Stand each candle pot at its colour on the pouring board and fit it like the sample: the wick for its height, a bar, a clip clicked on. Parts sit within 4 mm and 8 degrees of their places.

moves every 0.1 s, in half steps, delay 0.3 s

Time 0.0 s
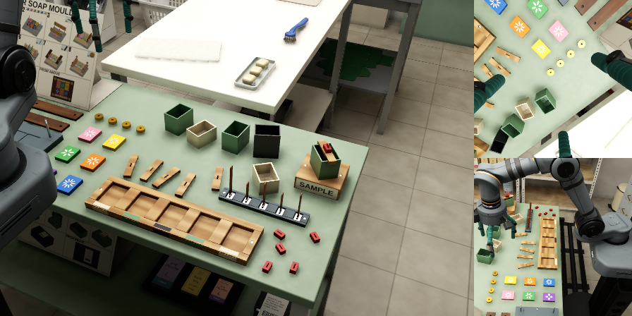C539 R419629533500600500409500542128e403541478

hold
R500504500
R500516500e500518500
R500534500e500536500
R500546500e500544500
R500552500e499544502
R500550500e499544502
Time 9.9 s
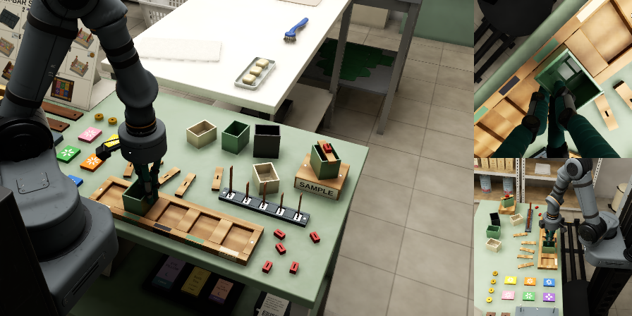C539 R455691454500600500408500540008e434563443

R500502500500500500511
hold
hold
hold
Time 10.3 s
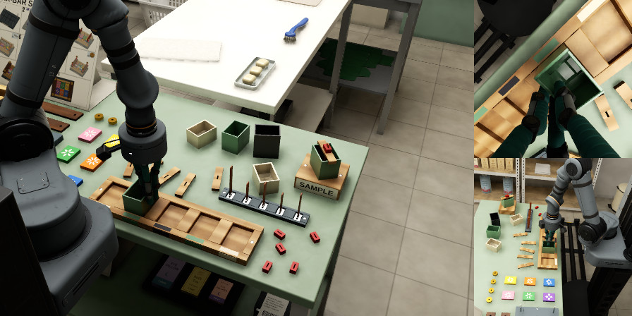C539 R455691454500600500408500540008e435563443

hold
R500484500
R500462500500500500508
R506448514500502500500
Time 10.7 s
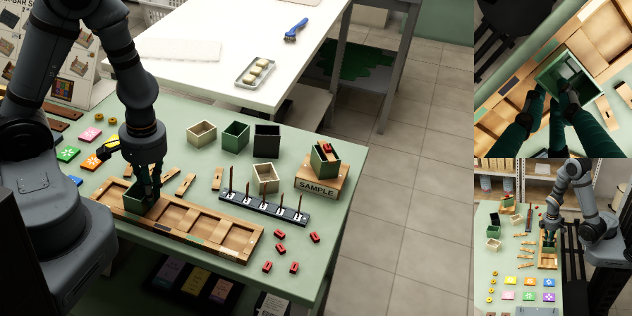C539 R455691454500600500408500540020e435563444

R516446537500506500500
R528462562500510500500e483510513
R539486582500512500500
R540500591500514500500
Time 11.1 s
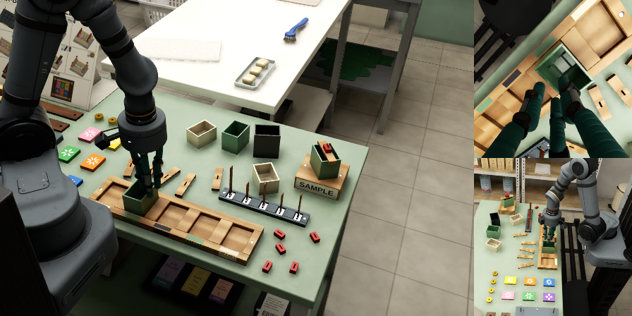C539 R456683456500600501409500541027e429559441

R545504596500516500500
R543504596502514501500
R541504595503514499500
R541504595503516499500
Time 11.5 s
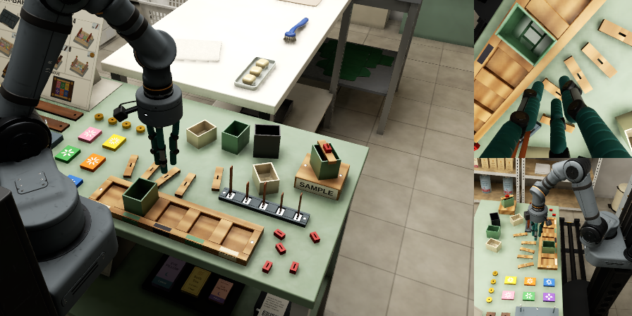C539 R464679474500600499413500550028e430562448

R543506596503516499500
R545510596503514499500
R543512596504514499500
R542516591504514499500
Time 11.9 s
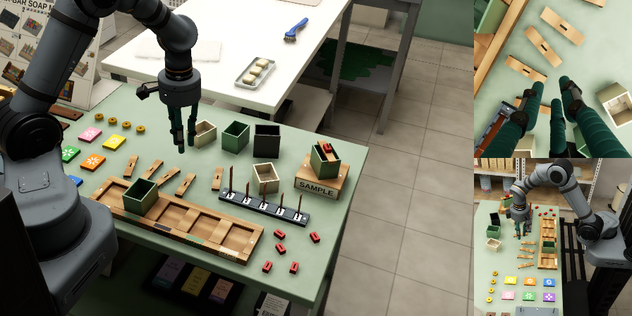C539 R474680497500600498420501561028e441572464

R540520591503514499500
R533526574503512499500
R522530549504508499500
R511522525504504499500
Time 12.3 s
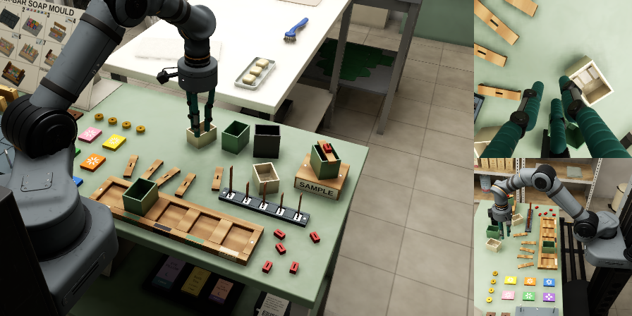C539 R482683514500600499426501568028e448580474

hold
hold
hold
R502520501
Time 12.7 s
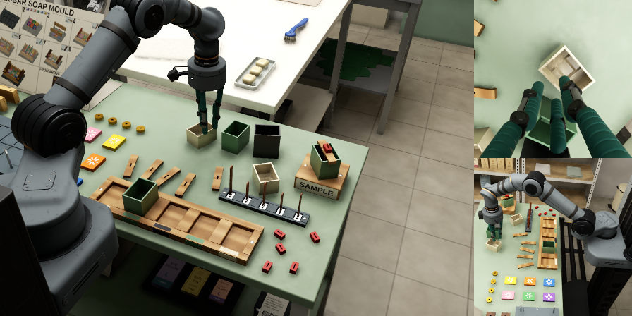C539 R486688523500600499430501572028e453589482

R500538500500500500500
R498544499
R499538502
R500522500
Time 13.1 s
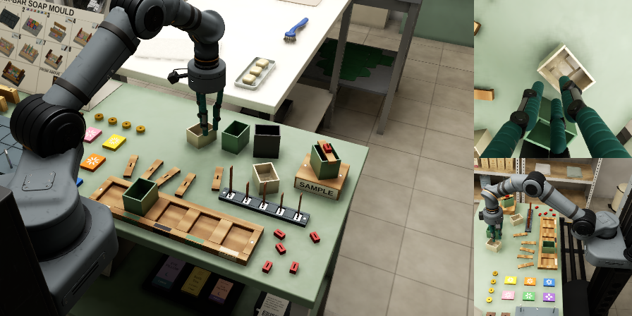C539 R486691523500600500430500572028e454590482

hold
hold
R500500500500500500472
hold
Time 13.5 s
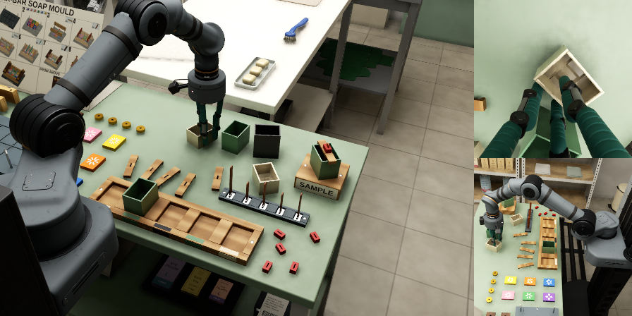C539 R486697524500600500430500572028e455594483

hold
hold
hold
hold
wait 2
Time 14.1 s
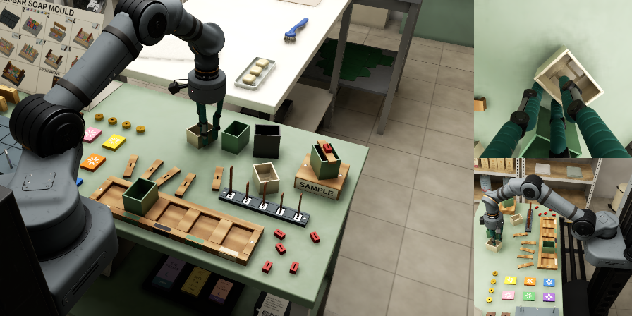C539 R486697524500600500430500572022e455594483

hold
hold
R500496500
R499476497e489490490
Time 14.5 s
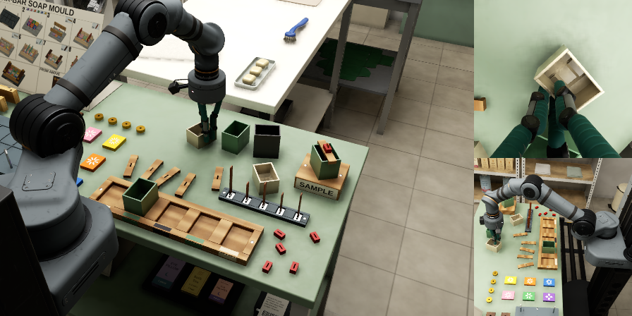C539 R486697524500600500430500572009e455594483

R492454491500498500500
R476436471500494500500
R460432449500492500500
R446442434499488502500
